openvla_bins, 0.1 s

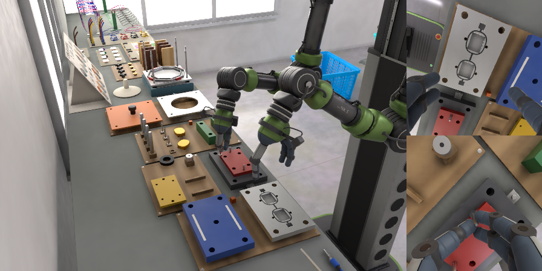R 62 37 1203, -2 78 63, 34 -59 74, 0, tips 0 -6 145, 12 9 147, -12 5 146. L 181 83 950, 4 85 52, -82 33 -47, 88, tips 0 53 146, 12 -52 147, -12 -52 147. Base. Camera 737, -3 -85 -52

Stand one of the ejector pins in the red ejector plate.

142 131 122 128 128 128 0 128 128 128 128 128 128 128 128 128 128 128 128 128 128 128 177 128 128 128 128 128 128 128 128 128 128 128 128
